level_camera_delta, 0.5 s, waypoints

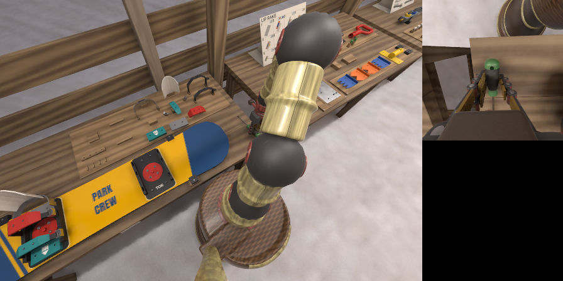R 245 835 521, 0 100 1, -85 0 -53, 31. Base. Camera 865, 0 88 48, 100 0 0

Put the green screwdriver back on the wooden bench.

R501510498500500499490 B500500500
